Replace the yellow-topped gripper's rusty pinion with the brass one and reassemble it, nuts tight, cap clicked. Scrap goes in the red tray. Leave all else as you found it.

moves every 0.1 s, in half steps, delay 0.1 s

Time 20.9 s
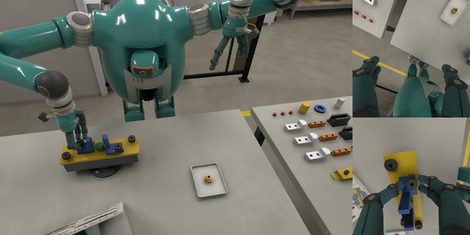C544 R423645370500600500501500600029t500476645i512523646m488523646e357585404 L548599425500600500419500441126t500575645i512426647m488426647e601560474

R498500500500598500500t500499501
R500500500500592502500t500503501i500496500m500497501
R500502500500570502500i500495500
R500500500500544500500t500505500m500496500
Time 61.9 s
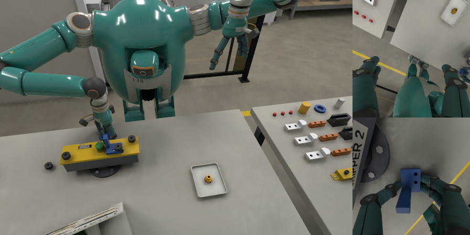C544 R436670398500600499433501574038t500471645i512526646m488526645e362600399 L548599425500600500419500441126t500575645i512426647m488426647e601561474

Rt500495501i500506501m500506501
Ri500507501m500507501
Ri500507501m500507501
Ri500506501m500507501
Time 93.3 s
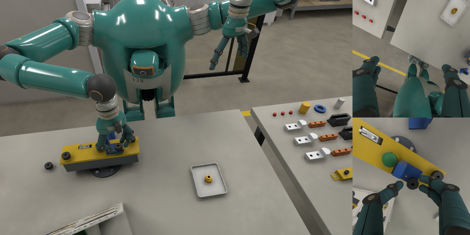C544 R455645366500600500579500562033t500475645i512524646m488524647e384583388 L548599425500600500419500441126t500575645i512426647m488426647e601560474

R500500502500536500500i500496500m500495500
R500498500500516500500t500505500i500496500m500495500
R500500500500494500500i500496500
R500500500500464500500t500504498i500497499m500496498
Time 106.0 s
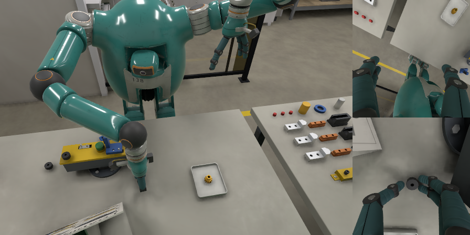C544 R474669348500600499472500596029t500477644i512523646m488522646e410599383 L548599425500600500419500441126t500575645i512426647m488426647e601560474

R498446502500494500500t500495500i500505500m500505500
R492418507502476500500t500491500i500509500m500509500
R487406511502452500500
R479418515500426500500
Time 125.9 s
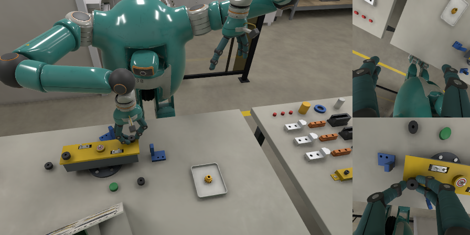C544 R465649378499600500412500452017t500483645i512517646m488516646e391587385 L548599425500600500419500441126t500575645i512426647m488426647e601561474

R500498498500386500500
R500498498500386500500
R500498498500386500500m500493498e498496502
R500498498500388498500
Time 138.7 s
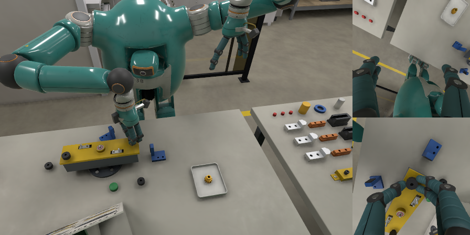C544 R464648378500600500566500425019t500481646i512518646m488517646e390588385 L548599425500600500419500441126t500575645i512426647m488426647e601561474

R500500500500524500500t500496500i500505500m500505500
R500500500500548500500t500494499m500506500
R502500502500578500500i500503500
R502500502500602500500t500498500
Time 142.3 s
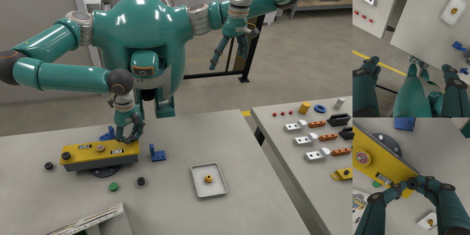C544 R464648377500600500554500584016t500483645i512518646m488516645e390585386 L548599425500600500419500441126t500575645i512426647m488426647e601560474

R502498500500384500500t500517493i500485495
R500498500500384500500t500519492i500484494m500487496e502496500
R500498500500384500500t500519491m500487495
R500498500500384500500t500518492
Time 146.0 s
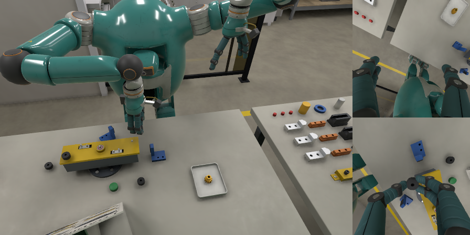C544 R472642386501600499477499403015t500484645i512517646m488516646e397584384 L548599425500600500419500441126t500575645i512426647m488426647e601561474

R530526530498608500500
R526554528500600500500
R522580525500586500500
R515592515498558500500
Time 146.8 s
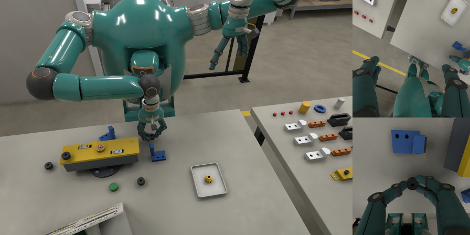C544 R481667395499600498403498474015t500484645i512517646m488516646e409597383 L548599425500600500419500441126t500575645i512426647m488426647e601561474

hold
hold
R500502500500500500500
Ri500477490
hold
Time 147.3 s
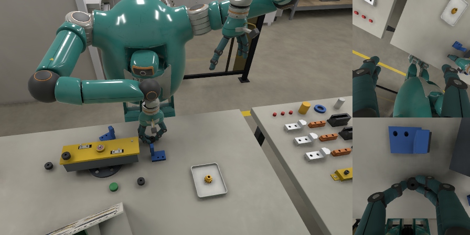C544 R481669395499600497403499475015t500484645i512517646m488516645e409599383 L548599425500600500419500441126t500575645i512426647m488426647e601561474

R500500500t500520491i500482493m500484494
Rt500507497i500494498m500495498
Rt500499500i500501500m500501500
Rt500498500i500502500m500502500
Rt500497500i500503500m500503500
Rt500496500i500503500m500504500
Rt500493500i500505500m500506500
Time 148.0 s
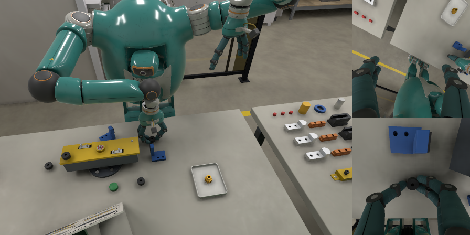C544 R481669395499600497403499474022t500481645i512520646m488519646e409599383 L548599425500600500419500441126t500575645i512426647m488426647e601561474

hold
Ri500502500m500503501
hold
R500496500
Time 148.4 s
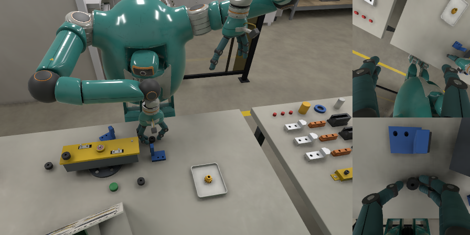C544 R481669395499600497403499474033t500475645i512524646m488524646e409599383 L548599425500600500419500441126t500575645i512426647m488426647e601561474

R500474498500502500500t500500501
R496446498500506500500e494460498
R483416491500524500500
R467402482500548500500
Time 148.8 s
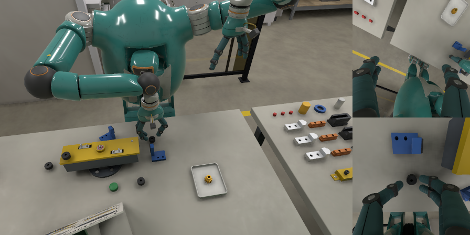C544 R480661394499600497402499478033t500474646i512524646m488524647e408595383 L548599425500600500419500441126t500575645i512426647m488426647e601560474

R448418474500574500500
R436444466502594500500
R429466461502606500500
R427482461500610500500
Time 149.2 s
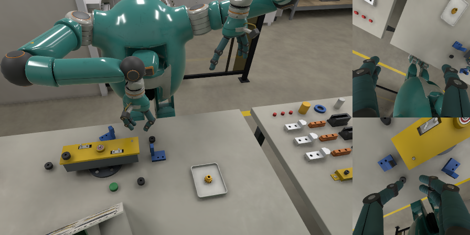C544 R468646388499600498407499537033t500475646i512524646m488524647e397585384 L548599425500600500419500441126t500575645i512426647m488426647e601560474

R427490461500610500500
R425492461500610498500
R425492459500610500500e434482529
R427492461500610500500e440480530
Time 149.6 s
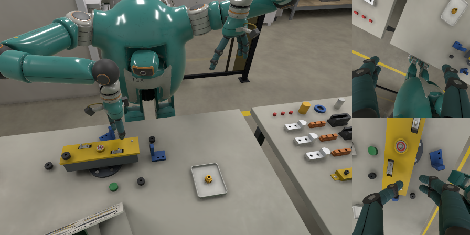C544 R452643380499600500464500593033t500475646i512524646m488524647e381582389 L548599425500600500419500441126t500575645i512426647m488426647e601560474

R427492461500610500500e442486532
R427492461500610500500e446488534
R427492461500610500500
R427492459498610500500
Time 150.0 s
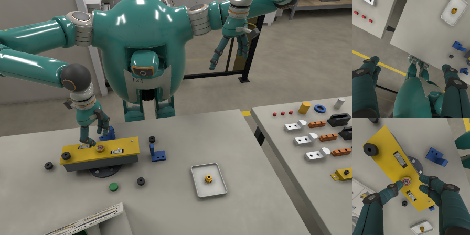C544 R436641371500600501544499590033t500475646i512524646m488524647e368579396 L548599425500600500419500441126t500575645i512426647m488426647e601561474

R427494461498608500500
R429492463500604500500
R438494468500592500500
R450496473500576500500
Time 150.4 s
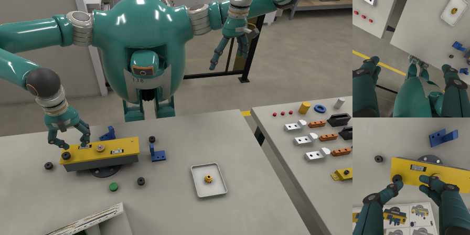C544 R420640363501600500595499532033t500475646i512524646m488524647e359577403 L548599425500600500419500441126t500575645i512426647m488426647e601560474

R465504480500554502500
R477510488500536502500
R489510493500518502500
hold
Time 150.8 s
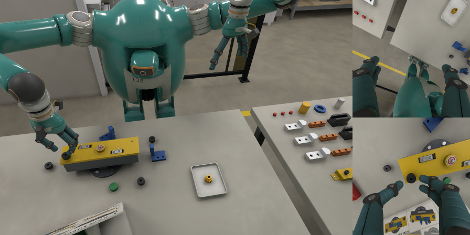C544 R413641359500600500600500495033t500475646i512524646m488524647e356577406 L548599425500600500419500441126t500575645i512426647m488426647e601560474

hold
hold
R500516502
R500530500498500498500e498504500
R500536500e498506500
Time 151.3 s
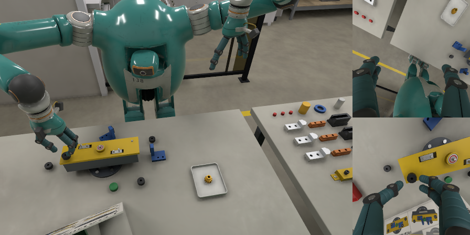C544 R413642359500600500600500495033t500475646i512524646m488524647e356578406 L548599425500600500419500441126t500575645i512426647m488426647e601560474

R500530500t500505500i500496500m500496500
R500518500t500506500i500495500m500495500
Rt500506500m500495500
Rt500504500i500495500m500495500
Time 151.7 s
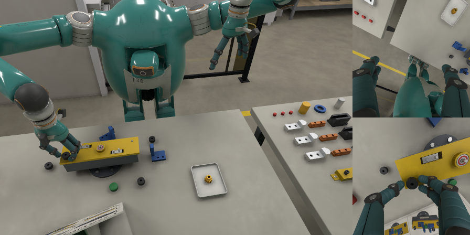C544 R413648359501600499600499495026t500478646i512522646m488522647e356579406 L548599425500600500419500441126t500575645i512426647m488426647e601561474

Rt500504498i500498499m500497499
Rt500512495i500492497m500492497
R500500500500496500500t500514494i500490496m500490496
R500498500500472500500t500516493i500488496m500489496
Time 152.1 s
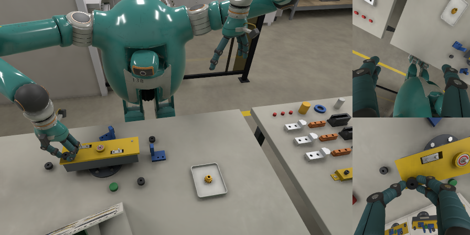C544 R413649359501600499600499495018t500482645i512518646m488517646e356579406 L548599425500600500419500441126t500575645i512426647m488426647e601561474

R502498500500444500500t500518492i500486495m500487495
R502498498500418500500t500518492i500485495m500487495
R502498498500398500500m500487495
R502498498500388500500i500486495
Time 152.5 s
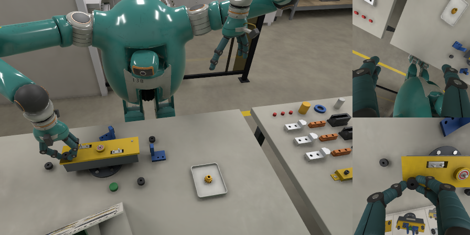C544 R413649359501600500595499532016t500484645i512517646m488516646e356580406 L548599425500600500419500441126t500575645i512426647m488426647e601561474

R502498500498386500500t500519492e504496498
R502498500498386500500
R502498500500386500500t500518492
R502498500500386500500t500517492
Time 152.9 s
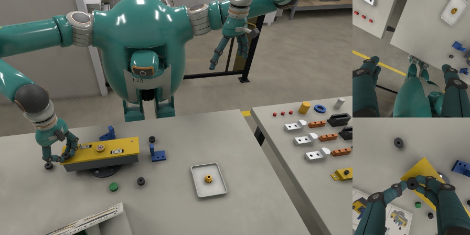C544 R414649358501600499540500592016t500484645i512517646m488516646e356580405 L548599425500600500419500441126t500575645i512426647m488426647e601560474

R502498500498386500500t500516493i500487496m500488496
R502498500498386500500i500488496m500489496
R502498500500386500500t500515494e500498500
R500498500500386500500t500514494m500489496
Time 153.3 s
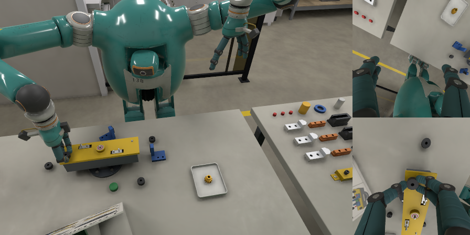C544 R414648359500600499458501591016t500484645i512517646m488516646e356582405 L548599425500600500419500441126t500575645i512426647m488426647e601560474

R500498500498386500500i500488496
R500498500498386500500t500513494i500489496m500490496
R500498500500386500500t500513495
R500498500500386500500e500498500
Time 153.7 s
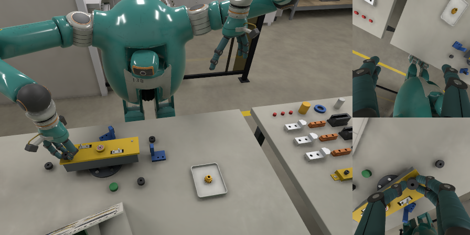C544 R414648359500600499404500528016t500484645i512517646m488516646e356582405 L548599425500600500419500441126t500575645i512426647m488426647e601561474

R500498500500386498500
R500498500500386498500m500490497
R500498500498386500500m500491497
R500498500498386500500
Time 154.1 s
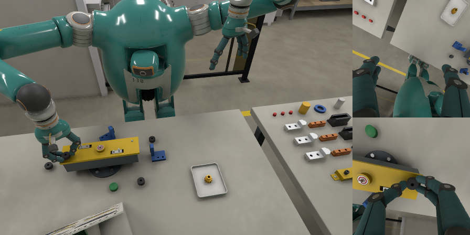C544 R414648359500600500415500447016t500483645i512517646m488516646e356582405 L548599425500600500419500441126t500575645i512426647m488426647e601561474

R500498498500386500500e498496502
R500498498500394500500t500512495i500491497
R500498498500406500500t500509497i500493498m500494498
R500498498500434498500t500503499i500498499m500498499
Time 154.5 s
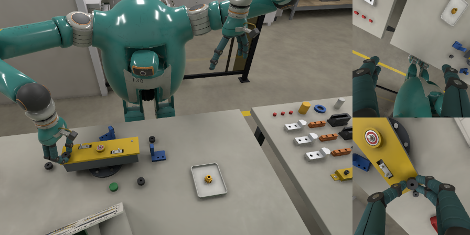C544 R414648360500600499482499402016t500483645i512517646m488516646e355582405 L548599425500600500419500441126t500575645i512426647m488426647e601561474

R502500498500462498500t500499500i500501500m500501500
R502500500500484500500t500498500i500502500m500503500
R502500500500500500500t500498499i500504500m500504500
R502500500500524500500t500497499i500505500m500505500
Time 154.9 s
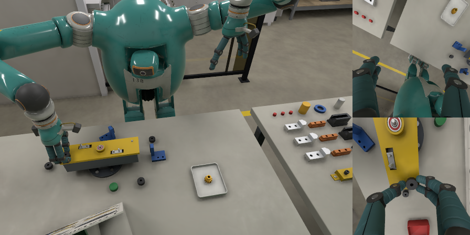C544 R414648359500600499515499401020t500481646i512518646m488517646e355583406 L548599425500600500419500441126t500575645i512426647m488426647e601561474

R500500500500548500500t500494499m500505500
R500500500500578500500t500495500i500503500
R502500500502602500500m500503501e504492498
R502500500502612500500t500499501
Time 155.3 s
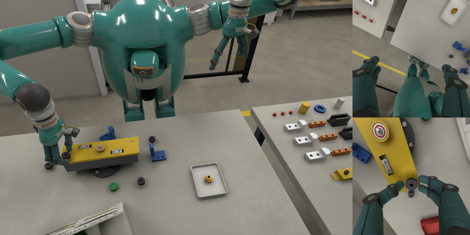C544 R414648359500600499481499402031t500475645i512523646m488523646e355583405 L548599425500600500419500441126t500575645i512426647m488426647e601561474

R502500500500614500500
R502502500500614500500
R502500498500614500500
R500500498500614500500
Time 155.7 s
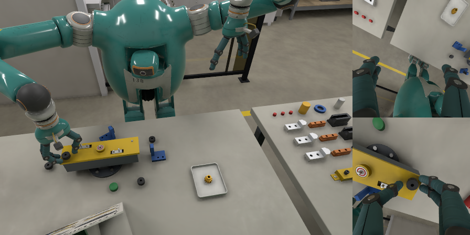C544 R414648359501600500414500449033t500474646i512524646m488525647e356582405 L548599425500600500419500441126t500575645i512426647m488426647e601561474

R500500498500614500500
R500500498500614500500e502492500
R500500498502614500500
R498498498502612500500
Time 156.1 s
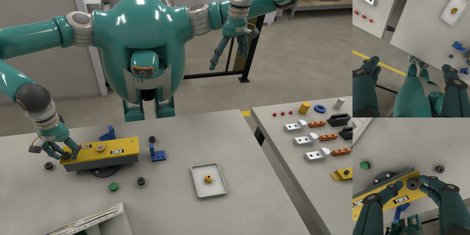C544 R414648359500600499405501531033t500474646i512524646m488525647e356582405 L548599425500600500419500441126t500575645i512426647m488426647e601560474

R498500498500614500500
R498500498500614500500
R498500500500614500500
R498500500500614500500e502492500
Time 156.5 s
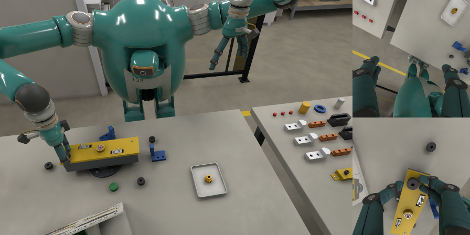C544 R414648358501600499460501591033t500474646i512524646m488525647e356581405 L548599425500600500419500441126t500575645i512426647m488426647e601560474

R498500500502614500500
R498498500502614500500
R498500500500614500500
R498500502500614500500
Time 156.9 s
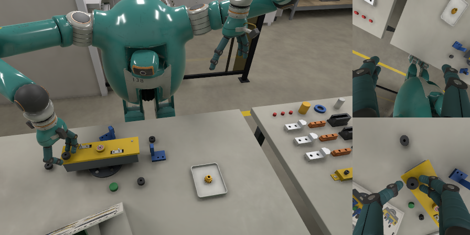C544 R414648358501600500542500591033t500474646i512524646m488525647e356580405 L548599425500600500419500441126t500575645i512426647m488426647e601560474

R498500502502612500500
R498500502502606500500e502492500
R500500502500594500500t500505500i500497501m500495500
R500500500500568500500i500496501m500494500
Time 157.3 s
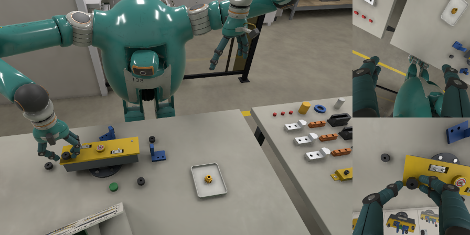C544 R413648359501600500595500531033t500474646i512524646m488525647e356580406 L548599425500600500419500441126t500575645i512426647m488426647e601560474

R500500500500544500500t500505500m500494500
R500500502500522500500t500505500i500494500m500495500
Rt500507498i500494498m500494498
R500500500t500502500i500497500m500498500
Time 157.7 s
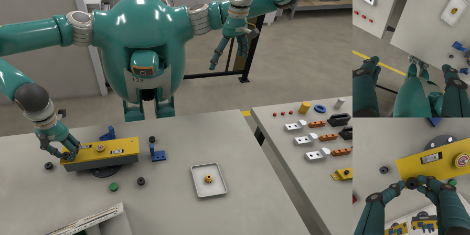C544 R413648359500600499600499495022t500480646i512519647m488518647e356579406 L548599425500600500419500441126t500575645i512426647m488426647e601560474

Rt500504499i500497499m500496499
R500500500500494500500t500509497i500494498m500493498
R500500500500472500500t500512495i500491496m500490496
R500500498500446500500t500510496i500492497m500492497
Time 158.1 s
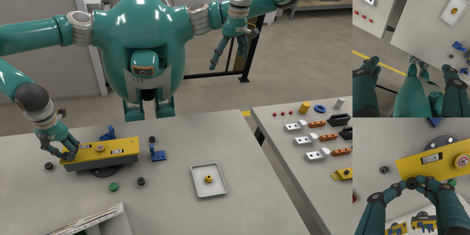C544 R413648359501600499600499499018t500482645i512517646m488517647e356579406 L548599425500600500419500441126t500575645i512426647m488426647e601560474

R500500498500418500500i500493498
R500498498500396500500
R502498498500388500500i500492498m500492498e502498498
R502500498500386500500
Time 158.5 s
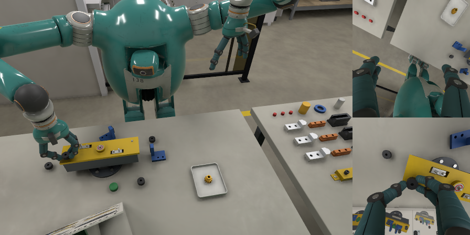C544 R413648359501600500580500559017t500483645i512517646m488516646e356580406 L548599425500600500419500441126t500575645i512426647m488426647e601560474

R502498498498386500500
R502498498498386500500
R502500500498386500500t500508498i500493498m500493498
R502500500500386500500t500507498i500494498m500494498e502498498
